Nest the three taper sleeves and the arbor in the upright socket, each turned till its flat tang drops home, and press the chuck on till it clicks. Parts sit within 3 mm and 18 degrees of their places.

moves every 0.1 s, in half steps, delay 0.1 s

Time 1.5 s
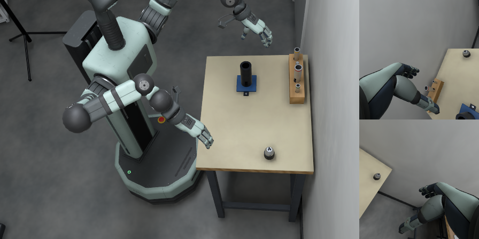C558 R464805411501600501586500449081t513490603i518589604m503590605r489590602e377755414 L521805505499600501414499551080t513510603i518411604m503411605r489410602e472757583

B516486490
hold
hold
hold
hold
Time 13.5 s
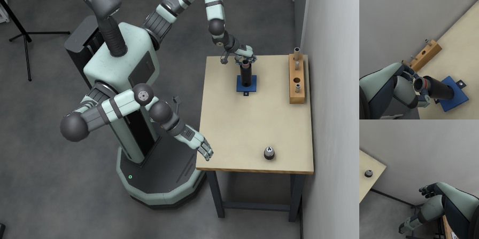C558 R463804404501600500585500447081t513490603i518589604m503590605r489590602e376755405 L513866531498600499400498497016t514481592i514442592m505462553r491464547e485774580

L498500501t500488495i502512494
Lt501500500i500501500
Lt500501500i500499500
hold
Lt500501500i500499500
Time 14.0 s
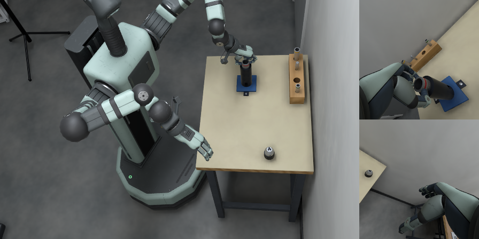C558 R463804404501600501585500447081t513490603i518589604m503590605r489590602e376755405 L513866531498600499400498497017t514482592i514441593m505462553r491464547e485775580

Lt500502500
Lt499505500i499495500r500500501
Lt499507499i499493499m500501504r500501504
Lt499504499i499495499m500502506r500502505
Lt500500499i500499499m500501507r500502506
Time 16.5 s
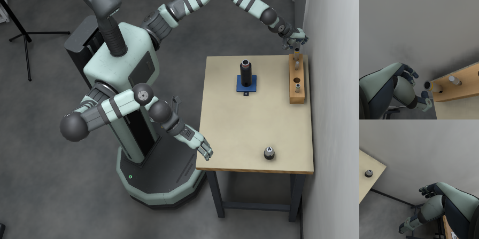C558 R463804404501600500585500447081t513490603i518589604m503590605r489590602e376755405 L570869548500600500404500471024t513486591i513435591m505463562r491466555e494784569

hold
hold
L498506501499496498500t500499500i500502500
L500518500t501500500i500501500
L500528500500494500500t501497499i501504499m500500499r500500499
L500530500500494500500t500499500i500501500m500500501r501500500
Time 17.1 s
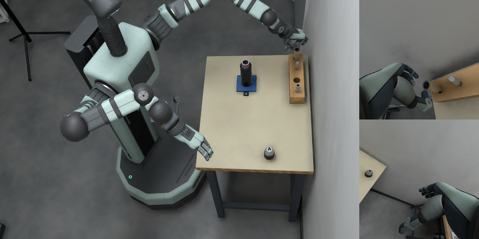C558 R463804404501600500585500447081t513490603i518589604m503590605r489590602e376755405 L571871548500600500405500469023t513486591i513436591m505463562r491466555e495786568

L500528500t500499500i500501500
L498520501t500495499i500505499m500500499r500500499
L496510500t500499500i500500501m500501500r499500500
Lt500497499i500504499m500500499
L497498499t500501501i499498501m500500501r500500501
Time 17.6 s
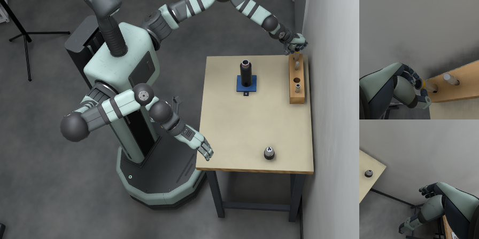C558 R463804404501600500585500447081t513490603i518589604m503590605r489590602e376755405 L571878548500600500406500467017t513482590i514440591m505463562r492466555e496789566

Lt500500501i500501500
Lt501497501i501504501
Lt501495500i501505500
Li501505500
Lt500497500i500505500
Lt500500499i500502499
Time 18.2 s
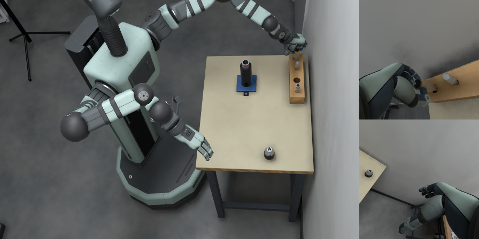C558 R463804404501600500585500447081t513490603i518589604m503590605r489590602e376755405 L571878548500600500406500467012t514478591i515444592m505463563r492466556e496789566

Lt501496498i501506497m500500498r500500498
Lt501491496i502509495m500500497
Lt501490496i502510495r500500497
Lt501488496i502511495m500500497
Lr500500498
L498492501m500500497r500500498e500506504
L498484501500502500500r500500498e499502507
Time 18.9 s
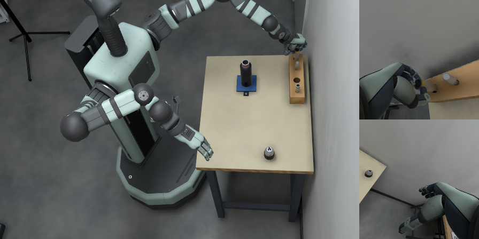C558 R463804404501600500585500447081t513490603i518589604m503590605r489590602e376755405 L571878548500600500406500467010t515478591i515446592m505463558r492466552e496789566

L496470502499508498500e494486511
L497452499499514498500i501512494m500500498r500500498e487474519
L496430500500522500500
L493416499500530500500
L488416497500534500500m500500498r500499498
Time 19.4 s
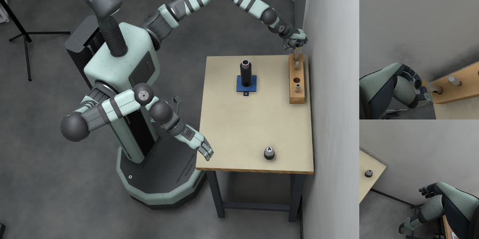C558 R463804404501600500585500447081t513490603i518589604m503590605r489590602e376755405 L571868548500600500403500477010t515477591i515446592m505463555r492466549e493785571

L482422495500536500500
L474432492500538500500
L470442491500538500500m500499499r500499499
L465454489500536500500
L459458487500538500500
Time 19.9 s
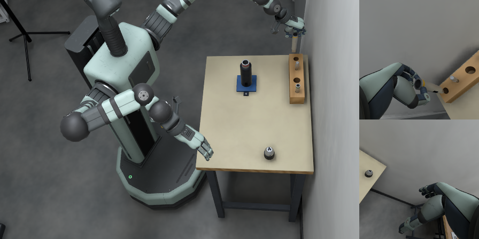C558 R463804404501600500585500447081t513490603i518589604m503590605r489590602e376755405 L567849547501600500401501510010t515477591i515446592m505463553r491465547e485777583

L458466488500538500500e477504536
L455470487500536500500
L452474486500536500500
L451474487500538500500
L450478485500538500500
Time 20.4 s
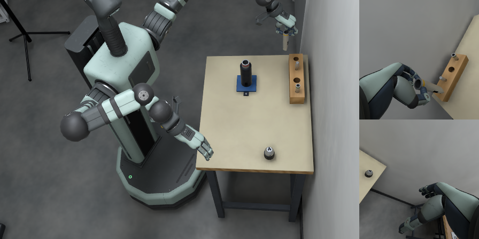C558 R463804404501600500585500447081t513490603i518589604m503590605r489590602e376755405 L556841544501600500410501543011t515477591i515446592m505462553r491465547e477777593

L448484486501536502500e486516524
L445484485501538502500e492530526
L447486484500538500500e494534522
L445488485500538500500e495534519
L443490484500538500500e498532514
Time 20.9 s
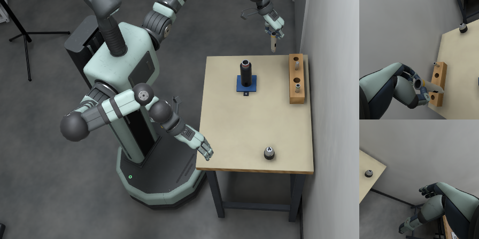C558 R463804404501600500585500447081t513490603i518589604m503590605r489590602e376755405 L543837540501600500430501572011t515477591i515446592m505462553r491465547e473784601

L443492484500536500500e499530512
L443494484500536500500e499530512
L441496485501538502500e504528505
L439496485501538502500e503522503
L441498485500536500500e501516502
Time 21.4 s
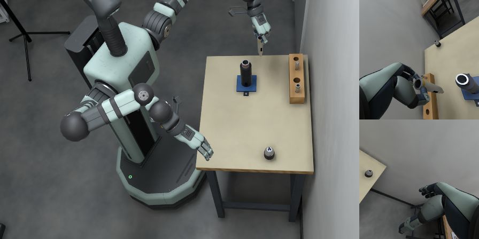C558 R463804404501600500585500447081t513490603i518589604m503590605r489590602e376755405 L528835535501600500459501591011t515477591i515446592m505462553r491465547e472793604

L444498483500534500500e502514504
L452498486500528500500
L461498491500522500500
L473498494498516501500
L481498495499512503500t500489495r500499500
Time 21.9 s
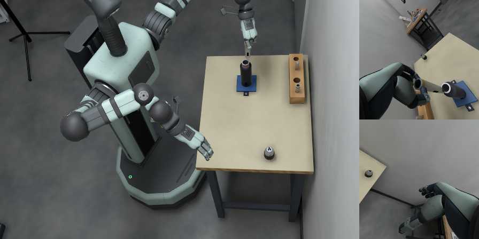C558 R463804404501600500585500447081t513490603i518589604m503590605r489590602e377755405 L515836532501600500486500599011t515477591i515446592m505462553r491465547e472797605

L488496497
L493496499502502499500
Le505506498
hold
hold
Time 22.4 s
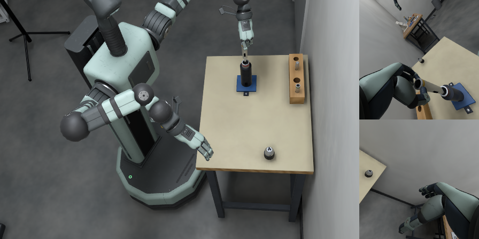C558 R463804404501600500585500447081t513490603i518589604m503590605r489590602e377755405 L513835531500600500492500600011t514477591i514446592m505462553r491464547e473798605

hold
hold
L498504496499500503500
L500512496
L499518498
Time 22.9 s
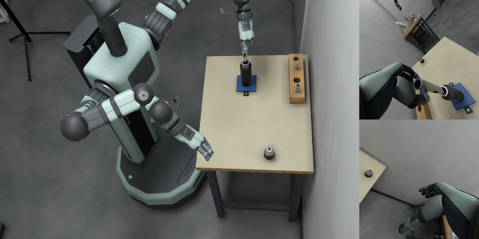C558 R463804404501600500585500447081t513490603i518589604m503590605r489590602e376755405 L513836531499600500492500600011t514477591i514446592m505462553r491464547e473798605

L497520499
L496520500
L497520499
L497522499
L496526500
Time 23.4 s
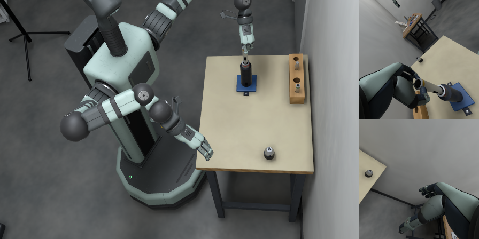C558 R463804404501600500585500447081t513490603i518589604m503590605r489590602e376755405 L513842531499600499492501600011t514477591i514446592m505462553r491464547e473800605

L496540500
L498552501
L498550501
L498542501
L497534499
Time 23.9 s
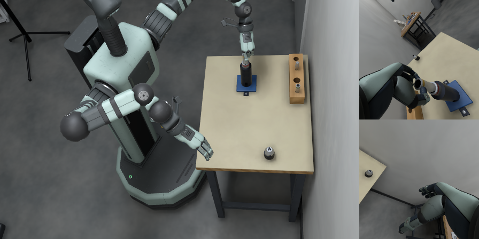C558 R463804404501600500585500447081t513490603i518589604m503590605r489590602e376755405 L513854531498600499492501600011t514477591i514446592m505462553r491464547e472804606

L496528500
L496520500
L497514499
L497508499
hold
